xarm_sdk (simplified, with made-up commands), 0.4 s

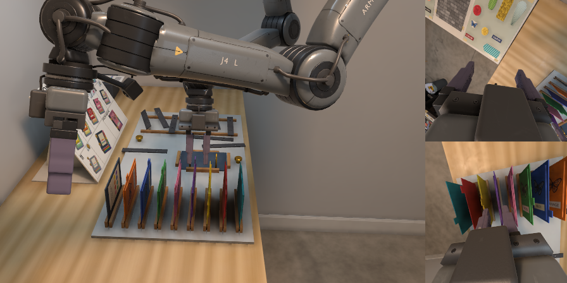R 303 -6 975, 15 31 -94, 90 -44 0, 29. L 635 266 1177, 25 28 -93, -12 -94 -31, 94. Base. Camera 657 779 1496, -39 -78 -48, -90 43 4
right.set_servo_cartesian([302.9, -6.0, 975.0, 179.8, -20.0, 63.8])
right.set_gripper_position(264)
left.set_servo_cartesian([634.8, 266.0, 1177.0, -161.5, -11.7, -10.9])
left.set_gripper_position(850)
base.move(0.0, 0.0, 0.0)

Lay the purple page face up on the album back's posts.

right.set_servo_cartesian([304.6, -7.0, 971.9, 179.8, -20.1, 63.6])
left.set_servo_cartesian([634.7, 265.9, 1176.9, -161.5, -11.7, -10.9])
base.move(0.0, 0.2, 0.0)
